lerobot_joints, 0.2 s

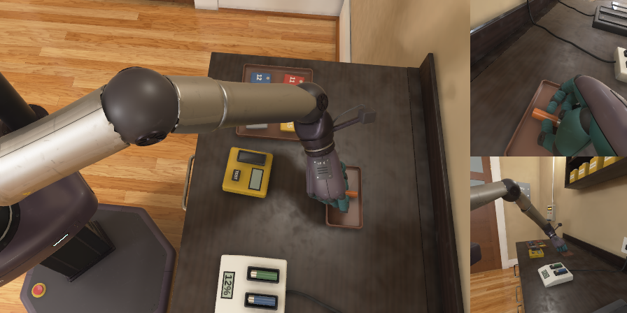R joints -67 70 11 56 117 -66 -23, 405 589 8, 31 34 -89, 73 -68 0, 2, tips 17 33 107, 19 57 109, 6 43 68, -10 41 60, -21 40 55. Torso joints 729. Camera 493 221 849, -33 26 -91, 63 78 -1
{"j1.pos": -67.0, "j2.pos": 69.7, "j3.pos": 11.2, "j4.pos": 56.0, "j5.pos": 116.8, "j6.pos": -65.9, "j7.pos": -23.1, "grip.pos": 3, "thumb_x.pos": 17.5, "thumb_y.pos": 32.9, "thumb_z.pos": 107.1, "index_x.pos": 18.5, "index_y.pos": 57.3, "index_z.pos": 108.6, "middle_x.pos": 6.4, "middle_y.pos": 43.4, "middle_z.pos": 67.7, "ring_x.pos": -10.0, "ring_y.pos": 40.6, "ring_z.pos": 60.0, "little_x.pos": -21.3, "little_y.pos": 39.9, "little_z.pos": 54.8, "t1.pos": 728.9}

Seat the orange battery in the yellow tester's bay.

{"j1.pos": -66.7, "j2.pos": 67.7, "j3.pos": 11.7, "j4.pos": 56.9, "j5.pos": 117.0, "j6.pos": -66.8, "j7.pos": -24.0, "grip.pos": 0, "thumb_x.pos": 17.5, "thumb_y.pos": 37.7, "thumb_z.pos": 104.9, "index_x.pos": 19.6, "index_y.pos": 51.5, "index_z.pos": 105.4, "middle_x.pos": 6.4, "middle_y.pos": 43.4, "middle_z.pos": 65.4, "ring_x.pos": -10.0, "ring_y.pos": 41.6, "ring_z.pos": 57.8, "little_x.pos": -21.3, "little_y.pos": 40.8, "little_z.pos": 53.4, "t1.pos": 728.9}
